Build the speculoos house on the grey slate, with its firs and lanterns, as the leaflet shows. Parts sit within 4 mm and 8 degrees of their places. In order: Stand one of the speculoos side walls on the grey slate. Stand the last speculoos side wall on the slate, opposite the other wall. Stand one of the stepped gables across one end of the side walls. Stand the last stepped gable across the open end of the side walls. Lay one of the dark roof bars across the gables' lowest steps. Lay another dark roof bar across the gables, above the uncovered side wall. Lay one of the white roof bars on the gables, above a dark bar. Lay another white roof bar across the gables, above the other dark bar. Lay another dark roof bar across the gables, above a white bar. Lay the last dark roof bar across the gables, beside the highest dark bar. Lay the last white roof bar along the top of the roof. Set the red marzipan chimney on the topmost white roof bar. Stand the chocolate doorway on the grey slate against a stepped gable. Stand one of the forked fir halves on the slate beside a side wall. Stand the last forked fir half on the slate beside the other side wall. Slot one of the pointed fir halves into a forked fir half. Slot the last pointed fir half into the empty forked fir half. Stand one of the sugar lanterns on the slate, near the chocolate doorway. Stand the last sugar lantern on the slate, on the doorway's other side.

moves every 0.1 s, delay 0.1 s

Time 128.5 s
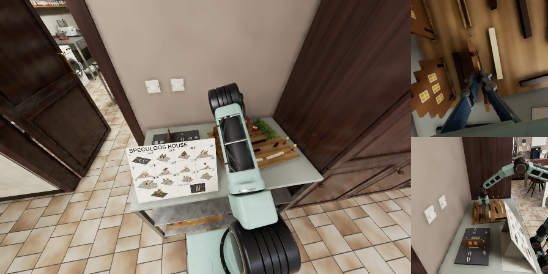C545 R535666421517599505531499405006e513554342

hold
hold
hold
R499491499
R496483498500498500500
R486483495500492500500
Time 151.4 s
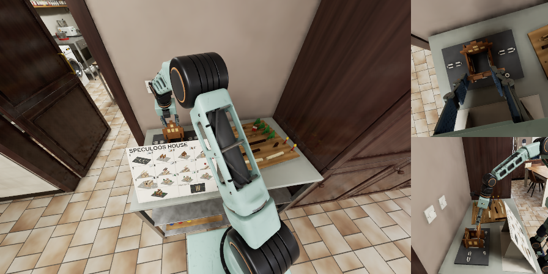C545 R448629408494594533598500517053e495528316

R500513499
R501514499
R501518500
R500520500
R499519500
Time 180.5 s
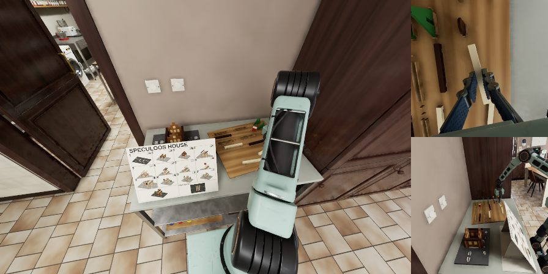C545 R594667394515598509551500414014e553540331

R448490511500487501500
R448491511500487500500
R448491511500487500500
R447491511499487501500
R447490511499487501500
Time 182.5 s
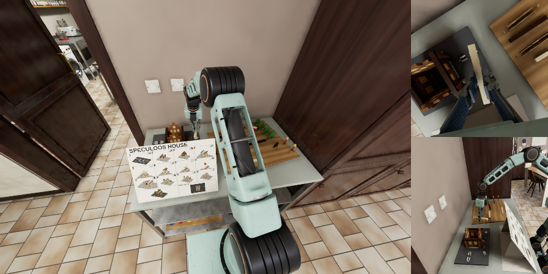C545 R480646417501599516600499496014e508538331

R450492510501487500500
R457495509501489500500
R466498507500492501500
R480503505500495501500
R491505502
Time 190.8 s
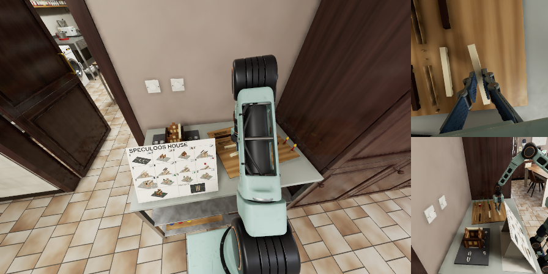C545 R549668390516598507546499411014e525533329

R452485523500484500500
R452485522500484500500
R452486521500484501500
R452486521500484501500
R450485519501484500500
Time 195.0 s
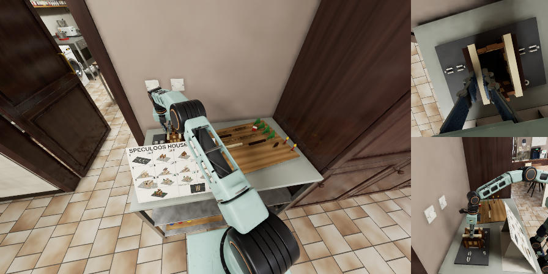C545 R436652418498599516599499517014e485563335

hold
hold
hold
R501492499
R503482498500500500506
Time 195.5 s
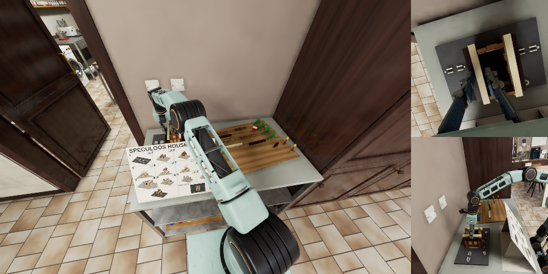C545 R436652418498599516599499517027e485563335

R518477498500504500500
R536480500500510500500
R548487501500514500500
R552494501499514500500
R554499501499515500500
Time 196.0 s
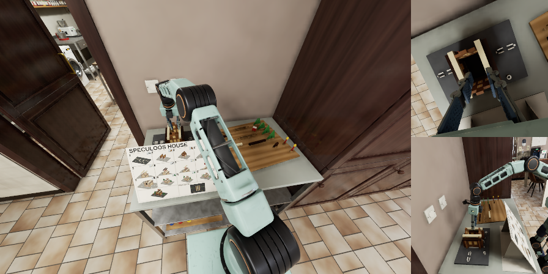C545 R452643418500599517600499502033e491550333

R553500501500515500500
R553500500500515500500e524483498
R553500500500514500500
R553502501500514500500
R553503501499515499500
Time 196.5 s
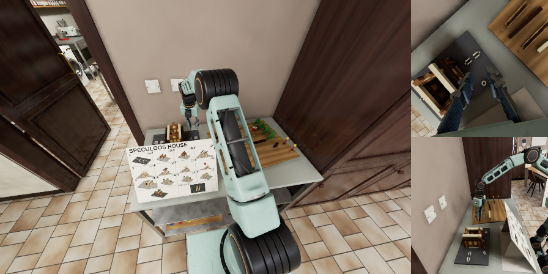C545 R481643418504599516597500474033e504540331

R553503501499515499500
R554505501500514500500
R554506500500514500500
R554507500500514500500
R552508501500514499500
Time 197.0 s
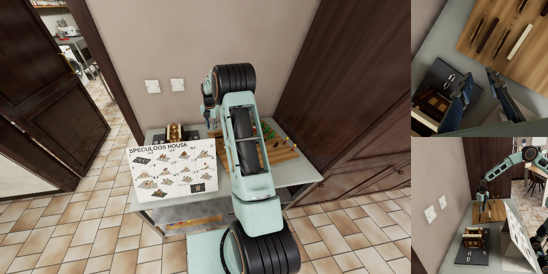C545 R510646419508599514586500449033e514537331

R553509501500514499500
R552510501500514500500
R553512501500514500500
R552513501500514500500
R551513501500513499500
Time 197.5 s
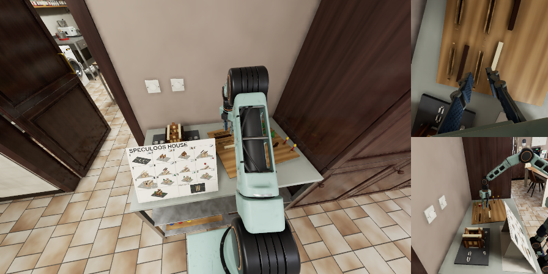C545 R539651419512599511570500428033e524539334

R551514500500513499500
R551515500501513500500
R551515501501513500500
R551515501500513500500
R551516501500513500500
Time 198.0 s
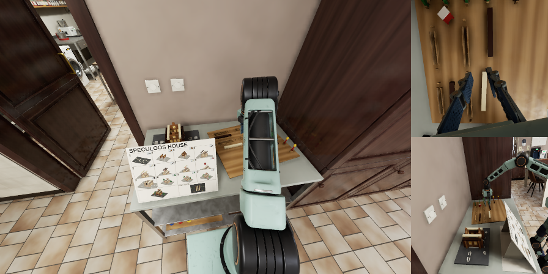C545 R567659420515599508550500413033e535547339

R549516500501512499500
R542515500501510499500
R532514500500508499500
R519511501500505500500
R510509501
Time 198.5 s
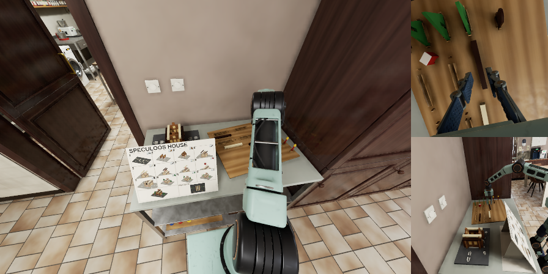C545 R589667420516599504532499405033e546559343

R504505500
R501501501501500499500
hold
R499500500
hold
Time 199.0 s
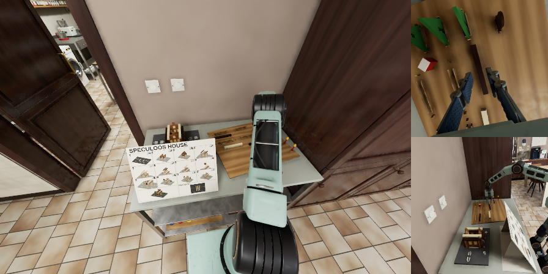C545 R591669420517598505531500405033e548562344

hold
R501505500
R501513500500500501500
R502518501
R503519501
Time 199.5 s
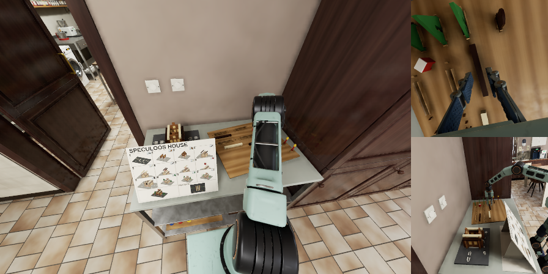C545 R591673420516599505531500405033e548563344

R502515501
R502510500
R501504501
hold
hold
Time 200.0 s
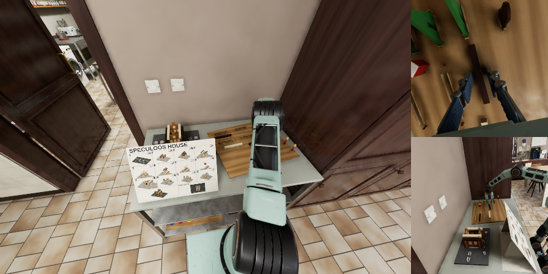C545 R592679421516599505531500405033e549568346

R500500499500500500475
hold
hold
hold
hold
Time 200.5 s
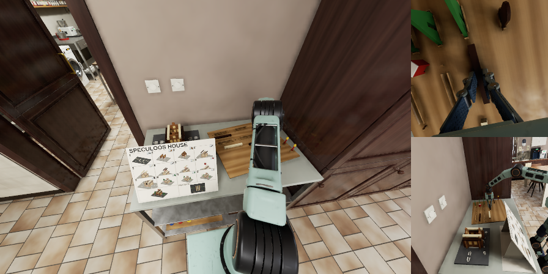C545 R592679420516599505531500405014e549568345

hold
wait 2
R494492500500498500500
R485483500500496500500
R470478500500492500500
R457478500499489500500
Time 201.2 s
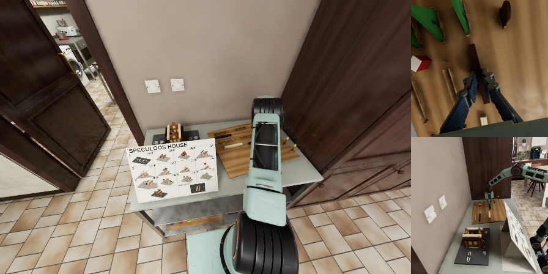C545 R589675420516599506534500406014e548564345

R450479500499487500500
R449479500499486500500
R448479500500486500500
R448479499500487500500
R447480499499486500500e482481490
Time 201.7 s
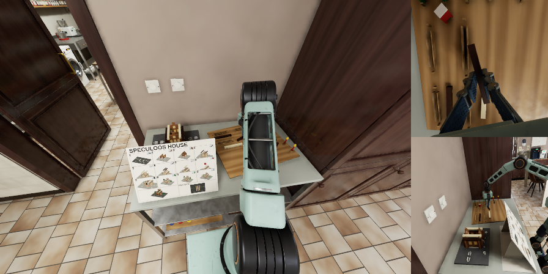C545 R563664420514599510556500417014e535549340

R448480500499486500500
R449481500499486501500
R447482500500486501500
R447483499500486500500
R446484499500486500500
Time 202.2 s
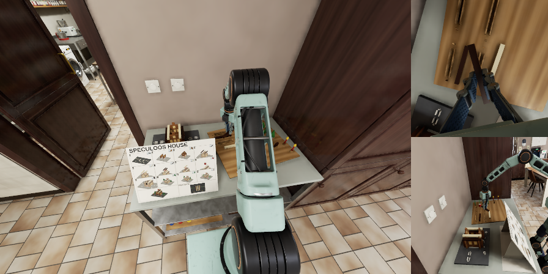C545 R535653420511599513575500434014e524540335

R446485500500486500500
R446487500500486500500
R445488500500485500500
R444488500500485501500
R445490499499485501500
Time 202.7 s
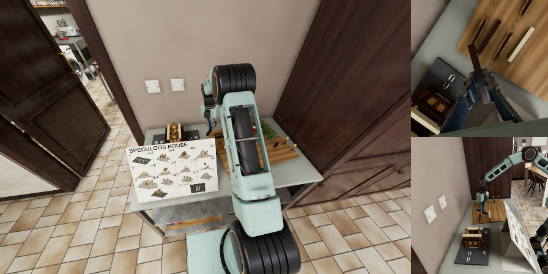C545 R505645420508598516590500457014e513537331

R445491499500485500500
R445493500500485500500
R445494500500485500500
R445494500500486501500
R445494499500486501500
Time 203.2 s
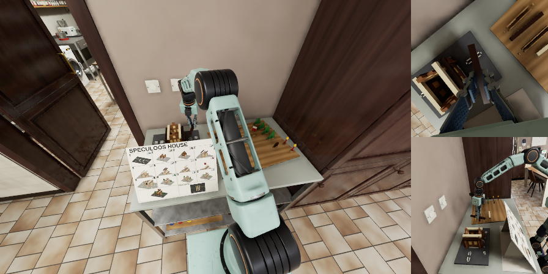C545 R475640419503599516599499484014e503541331

R444494499501485500500
R445496499501485500500
R452498500500487500500
R463501500500490501500
R477504500500494501500
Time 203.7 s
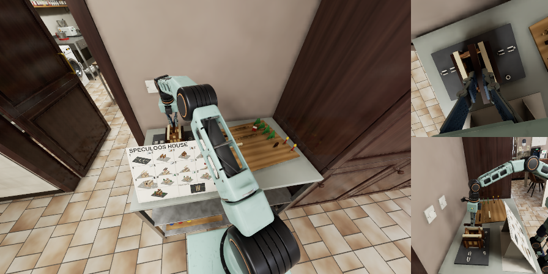C545 R446638419499599516599499511014e491552333

R488505500501497501500
R496504500
hold
R500499500500500500500
hold
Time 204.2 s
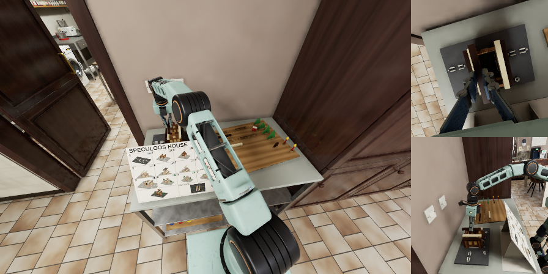C545 R439640419497598517599500517014e488556334

hold
R503505501
R505510501499500500500
R505512501
R502510501
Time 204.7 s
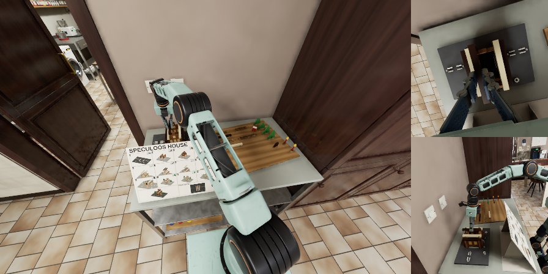C545 R441642419497599516599500517014e488556334

R500509500
R500509500
R500508500
R500506500
hold
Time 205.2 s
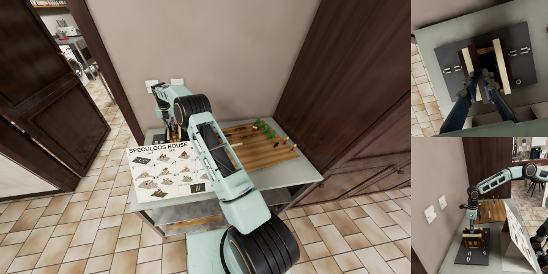C545 R441647419497599516599500517014e488558335

R500501499
hold
hold
R500501500500500500513
hold
hold
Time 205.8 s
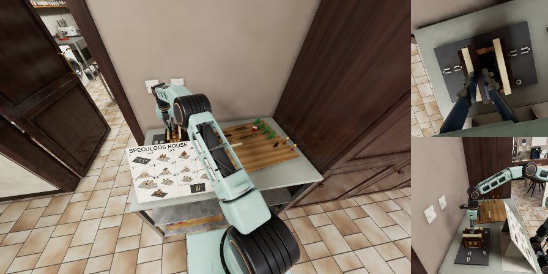C545 R441647419497599516599500517014e488558335

hold
hold
hold
R500494500
R501484499500501500500
R510481500500505500500
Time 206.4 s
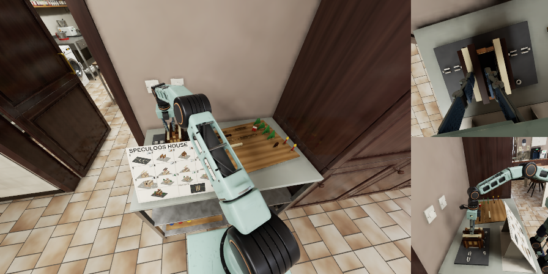C545 R441647419497599516599500517027e488558335

R523488502500512500500
R533497505500516500500
R535503507500517501500
R536508507500518501500
R536510506500519501500
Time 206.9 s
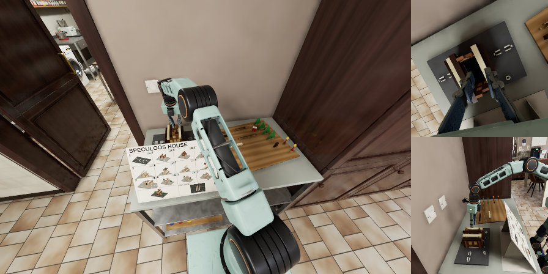C545 R453642421500599517600501495027e493551334

R537512506500519500500
R536512506500518500500
R537512507500518500500
R537511507500518501500
R538512506500518501500
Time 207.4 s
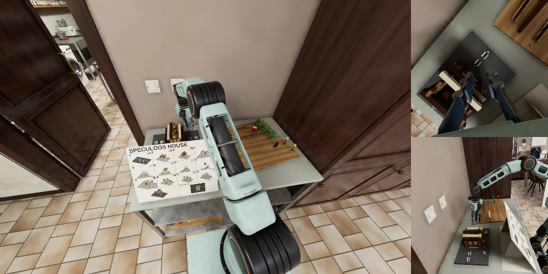C545 R473648424505599516592502461027e499549335

R537512506500518500500
R537512506501518500500
R538512507501518500500
R538512507500518500500
R538512507500518500500e514509508
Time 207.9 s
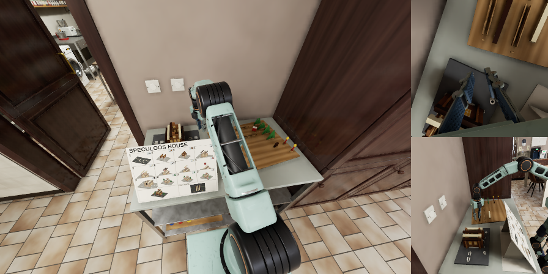C545 R494655428509599514573503432027e504552339

R538513506501518500500
R539512507501518500500
R538513507501518501500
R539513507501518500500
R536513506501516500500
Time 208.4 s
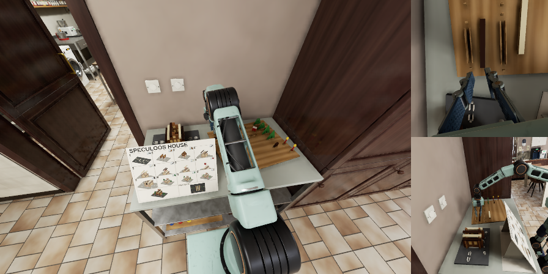C545 R515662432513599511546504411027e512558343

R529514505501513500500
R520512504501509500500
R511509503500505500500
R505506501
hold
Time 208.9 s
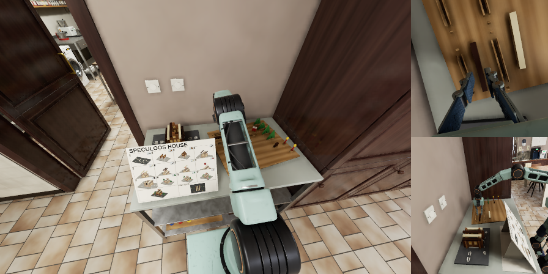C545 R528668434515599509526505403027e517565347

hold
hold
hold
R501507501501500499500
R503514502
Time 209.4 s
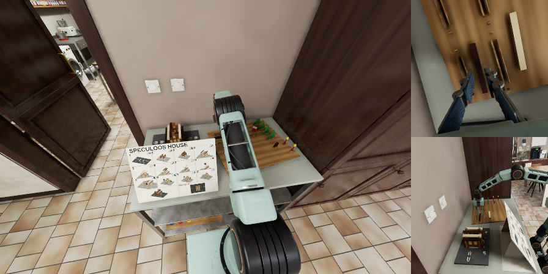C545 R529669434515598509526505403027e517566347

R503519502
R503518503
R502514501
R502509501
hold
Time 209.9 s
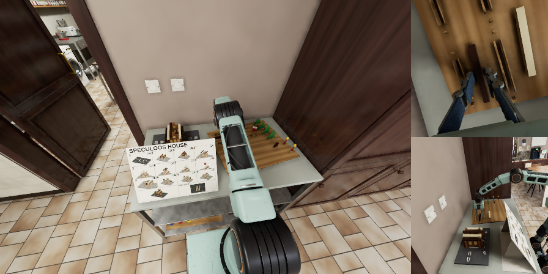C545 R530678435516598509526505403027e517572349

R500501500
R499500500500500500481
hold
R500500500
hold
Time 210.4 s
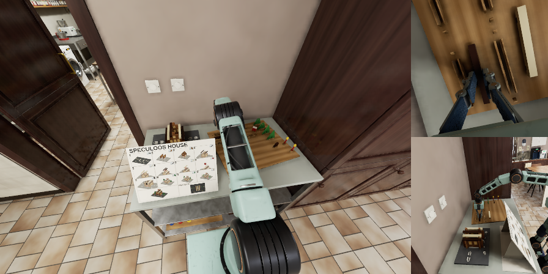C545 R530679435516598509526505403015e518572349

hold
hold
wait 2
R496492499500498500500
R490485498500495500500
R480480496500490500500
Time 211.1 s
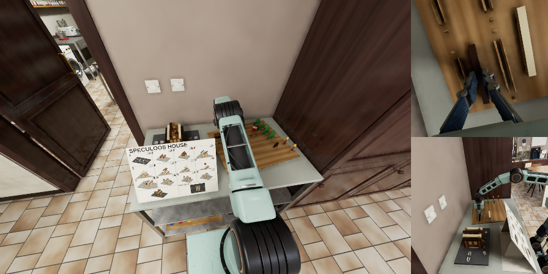C545 R529676435515598510528506404014e517571348

R473482494499485500500
R468483495499483500500
R468484495499483500500
R467484494499482499500
R466484494499482500500
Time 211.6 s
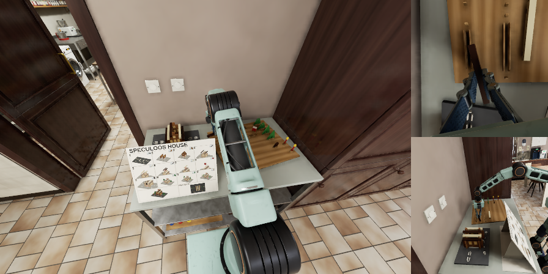C545 R514667432512598513554505416014e512561344

R467484494499482500500
R468484494499482500500
R467484494499482500500
R467484494499482500500
R467484495500483500500
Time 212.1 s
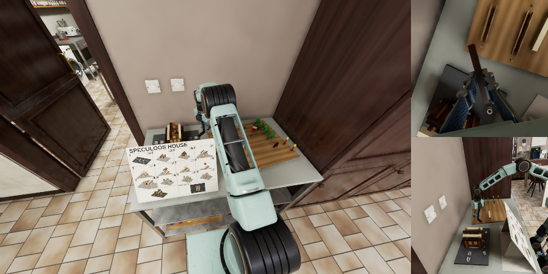C545 R496658429508599515579503439014e507553340

R467485494500483500500
R467484494500482500500
R467484494499482500500
R467484494499482499500
R467484494500482499500
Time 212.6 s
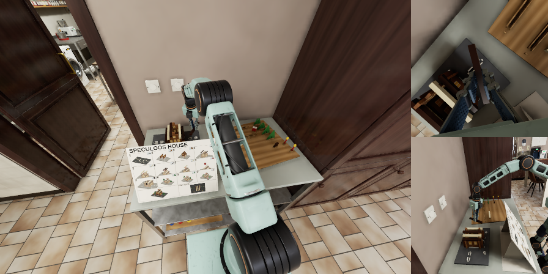C545 R478650426503599516595503469014e503549337

R466483495500482500500
R467484494500482500500
R467485494500482500500
R468487494500483500500
R473490496500486500500
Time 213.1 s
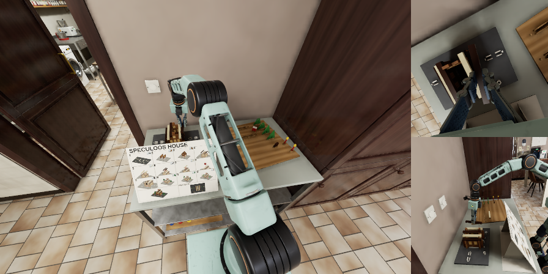C545 R460641423498599517600502502014e499548335

R479495497500489500500
R487500498500493500500
R493503499500496500500
hold
R499501500
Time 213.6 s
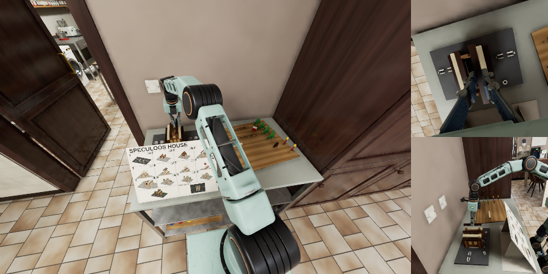C545 R452640421496599516598501518014e496550335

hold
hold
R498504499
R497509499
R497511499500500499500
R499510500
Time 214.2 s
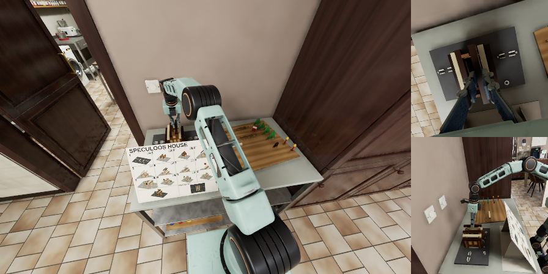C545 R451643421496599516598501517014e495551335

R500509500
R500508500
R500507500
R499506499
hold
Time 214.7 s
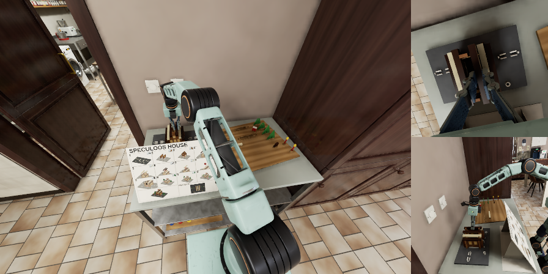C545 R450647421496599516598501517014e494553336

R500501500
hold
hold
R500501499500500500513
hold
hold
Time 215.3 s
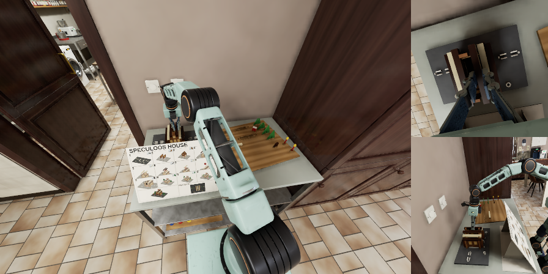C545 R450648421496599516598501518017e494553336

hold
R500498500
R501489499
R505481498500502500506
R518483497500508500500
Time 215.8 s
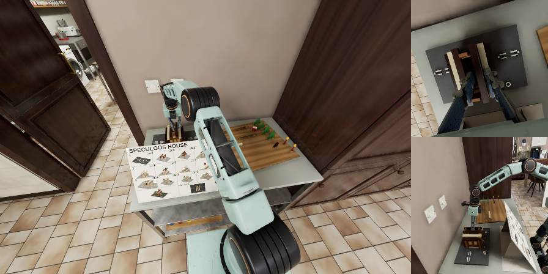C545 R450646420496599517598501518027e494552335

R531492497499515500500e515483495
R538501497499518500500
R539506497500518500500
R539509496500518500500
R540511496500518500500
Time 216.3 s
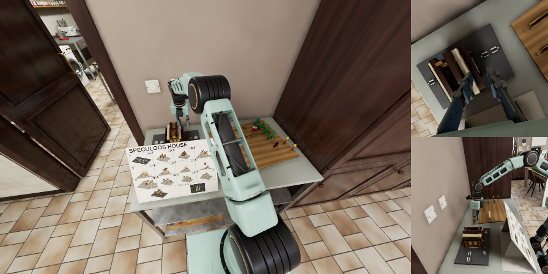C545 R466642419500599517600501492033e501543332

R540512497500518499500
R540512496500519499500
R539512496499519500500
R540512496499518500500
R542512496500518499500
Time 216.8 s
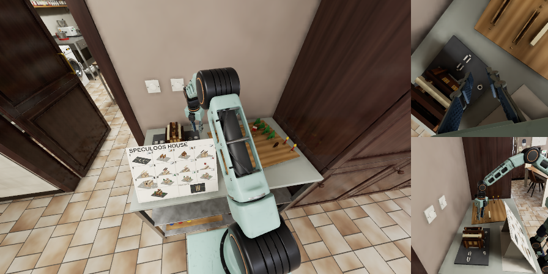C545 R487649417506599516591501458033e506539331

R540512496500518499500
R541512496500518500500
R541513496500518500500
R542512496500519499500
R541512496500518499500
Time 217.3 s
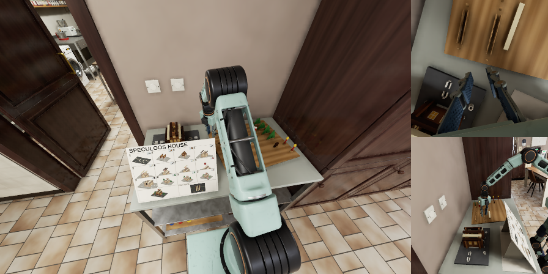C545 R510655415511599512571501430033e511539332

R542513496500518500500
R543513496500518500500
R542513496500518500500
R541513496500518500500
R535514497500515500500
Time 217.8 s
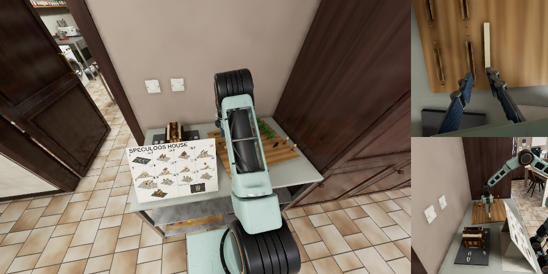C545 R533662412515599508543500410033e517542336

R526513498500511499500
R517510499500506499500
R507508499500502500500
R503504500500501500500
hold
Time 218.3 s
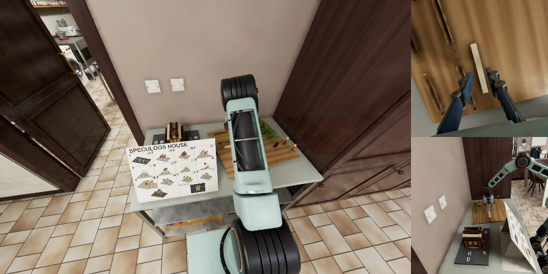C545 R545669411516599504526500404033e521547339

R500500500
hold
R500501500
R501507500
R502514500
R503519500
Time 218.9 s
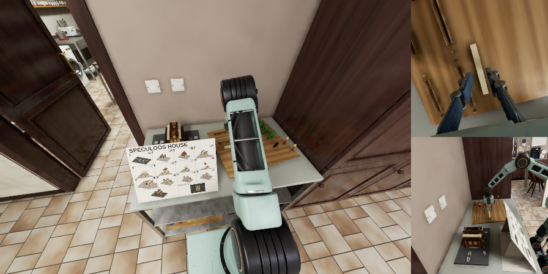C545 R546670411517599504526500403033e521548340

R503519500
R502514500
R501508501
R501504500
R500502500
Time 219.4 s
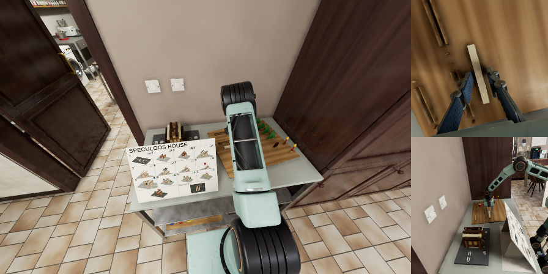C545 R547678411517599504526500403033e522553342

hold
R500500500500500500475
R500500500
hold
hold
hold
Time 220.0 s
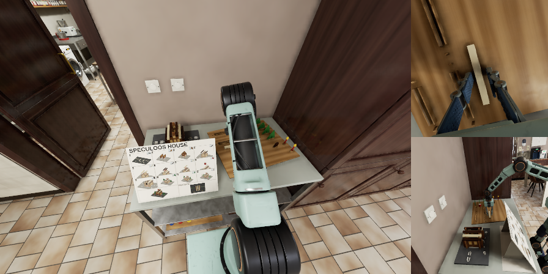C545 R547679411517599504526500403031e522553342

hold
hold
hold
hold
hold
R495492501500498500500
